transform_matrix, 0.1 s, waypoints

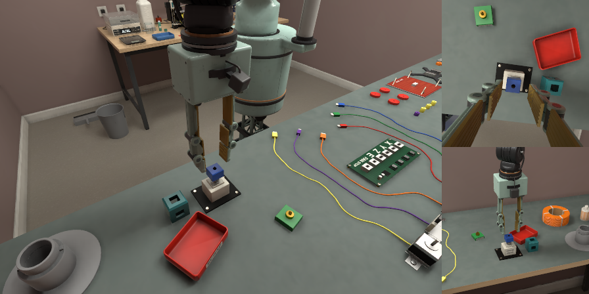R 523 436 140, 2 0 -100, 100 -2 2, 54. Camera 718 767 487, -42 -64 -64, -83 56 -1
matrix: 0.017 1.000 0.019 0.523 1.000 -0.017 0.002 0.436 0.003 0.019 -1.000 0.140; gripper: 0.054

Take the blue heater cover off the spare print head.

matrix: 0.021 1.000 -0.001 0.520 1.000 -0.021 0.004 0.437 0.004 -0.001 -1.000 0.139
